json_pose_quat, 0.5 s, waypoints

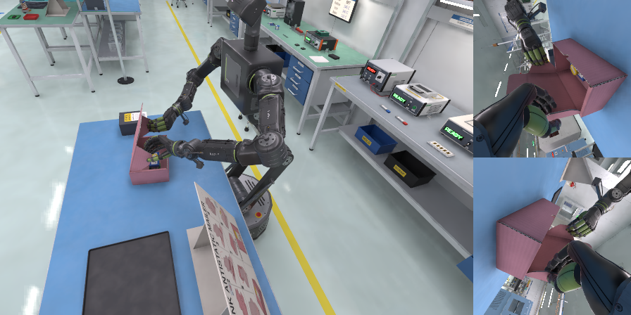R 480 -67 126, 97 -7 -21, 8 100 3, 0, tips 9 37 123, 22 48 125, 3 51 124, -12 53 121, -27 55 109. L 522 164 160, 87 -16 -46, 18 98 -1, 22, tips 15 -29 125, 21 -67 125, 4 -65 125, -12 -65 121, -28 -67 109. Base. Camera 562 959 855, -36 -65 -67, -90 42 8
{"right": {"position": [0.480, -0.067, 0.126], "rotation": [0.627, 0.041, 0.778, -0.011], "gripper": 0.000, "thumb": [0.009, 0.037, 0.123], "index": [0.022, 0.048, 0.125], "middle": [0.003, 0.051, 0.124], "ring": [-0.012, 0.053, 0.121], "little": [-0.027, 0.055, 0.109]}, "left": {"position": [0.522, 0.164, 0.160], "rotation": [0.517, 0.075, 0.851, -0.051], "gripper": 0.022, "thumb": [0.015, -0.029, 0.125], "index": [0.021, -0.067, 0.125], "middle": [0.004, -0.065, 0.125], "ring": [-0.012, -0.065, 0.121], "little": [-0.028, -0.067, 0.109]}, "base": [0.000, 0.000, 0.000]}

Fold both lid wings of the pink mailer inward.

{"right": {"position": [0.481, -0.067, 0.124], "rotation": [0.626, 0.041, 0.779, -0.014], "thumb": [0.017, 0.061, 0.113], "index": [0.019, 0.034, 0.117], "middle": [0.004, 0.046, 0.121], "ring": [-0.012, 0.051, 0.120]}, "left": {"position": [0.536, 0.161, 0.160], "gripper": 0.006, "thumb": [0.015, -0.038, 0.125], "index": [0.021, -0.060, 0.126], "middle": [0.004, -0.055, 0.125], "ring": [-0.013, -0.058, 0.122], "little": [-0.028, -0.057, 0.109]}}
